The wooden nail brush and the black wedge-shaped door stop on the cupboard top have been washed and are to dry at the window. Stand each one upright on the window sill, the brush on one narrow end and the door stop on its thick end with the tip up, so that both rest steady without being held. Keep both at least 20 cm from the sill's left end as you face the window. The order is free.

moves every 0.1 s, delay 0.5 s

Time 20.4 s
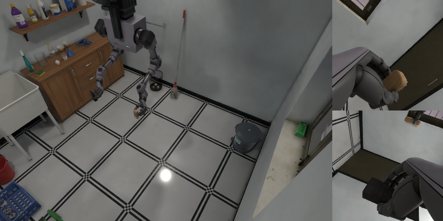C546 R333807588442534426579500439035t515522624i523571625m505571625r488543555l472540551e377756704 L437804534440518422421500561031t516477624i522432626m505432625r488457556l472460551e473757651

Rt501520495 B536523535
B539525538
B543528541
B546530545
B548531547
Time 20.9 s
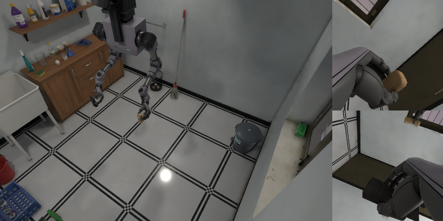C546 R340807565449534421584500446035t515522624i523571625m505571625r488543555l472540551e374756683 L448804520447518417415500553030t515477624i522432626m505432625r488457556l472460551e474757640

B551533550
B555536553
B556537554
B559539557
B560540559
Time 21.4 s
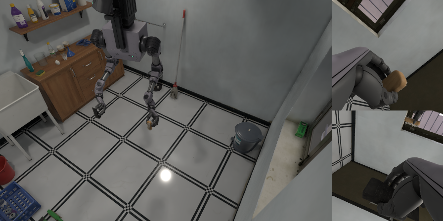C546 R356807528462534414591500459035t515522624i523571625m505572625r488543555l472540551e372756651 L470804500460518410408500540030t515477624i522432626m505432625r488457556l472460551e478757622

B562542561
B563542561
B565543563
B565543564
B565544565
